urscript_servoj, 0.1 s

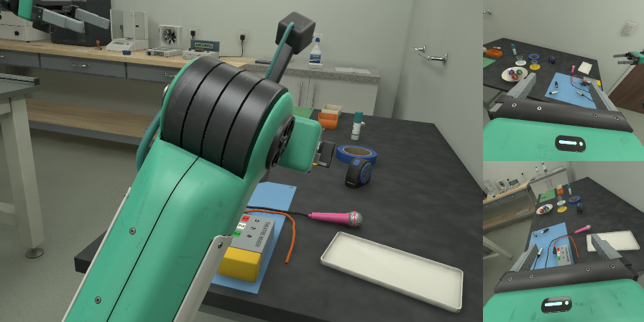R joints -22 31 76 139 -90 81 -9, 334 -514 236, 92 18 -35, 15 -98 -10, 110. L joints 60 33 -40 125 -108 55 9, 524 -6 337, 36 -90 -26, -93 -37 -3, 110. Torso joints 579. Camera -86 -675 380, 84 41 -36, 46 -88 6
servoj([-0.3924, 0.5339, 1.3278, 2.4280, -1.5753, 1.4182, -0.1531]) # right
rq_move(0) # right
servoj([1.0471, 0.5814, -0.7031, 2.1862, -1.8794, 0.9679, 0.1520]) # left
rq_move(0) # left
set_torso([0.579])

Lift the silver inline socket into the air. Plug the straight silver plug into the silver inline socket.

servoj([-0.3924, 0.5352, 1.3267, 2.4270, -1.5759, 1.4181, -0.1520]) # right
rq_move(93) # right
servoj([1.0486, 0.5803, -0.7039, 2.1843, -1.8787, 0.9689, 0.1521]) # left
rq_move(93) # left
